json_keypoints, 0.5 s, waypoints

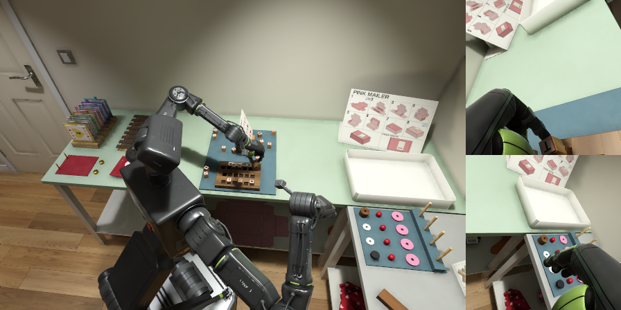R 360 -375 291, 0 0 -100, 100 0 0, 96, tips 15 -12 123, 21 106 124, 4 106 125, -13 107 122, -28 104 102. L 513 60 105, 1 0 -100, -92 39 -1, 7, tips 15 -30 124, 16 -60 125, 7 -45 63, -10 -42 56, -22 -42 51. Base. Camera -138 -607 1107, 42 55 -72, 78 -62 -2
{"right": {"points": [360.4, -375.5, 411.0, 302.3, -375.2, 291.1, 418.3, -375.3, 290.9], "thumb": [14.9, -12.0, 123.1], "index": [21.1, 105.6, 124.2], "middle": [3.9, 106.3, 125.3], "ring": [-12.6, 106.7, 121.6], "little": [-28.2, 104.4, 102.2]}, "left": {"points": [512.3, 60.1, 224.8, 500.9, 65.6, 104.7, 526.0, 55.0, 104.9], "thumb": [15.2, -30.1, 124.2], "index": [15.6, -59.7, 125.4], "middle": [6.7, -45.0, 62.5], "ring": [-9.7, -42.5, 56.2], "little": [-22.0, -41.9, 50.9]}, "base": [0.0, 0.0, 0.000]}

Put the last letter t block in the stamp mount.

{"right": {"points": [360.6, -375.6, 410.6, 302.3, -375.3, 290.7, 418.3, -375.3, 290.4]}, "left": {"points": [483.0, 71.2, 224.4, 476.4, 81.9, 104.6, 486.0, 64.3, 104.2], "thumb": [16.0, -44.2, 119.9], "index": [17.6, -45.6, 120.5], "middle": [6.6, -44.5, 63.0], "ring": [-9.8, -42.7, 56.0], "little": [-21.7, -42.0, 50.8]}, "base": [0.1, 0.0, 0.000]}
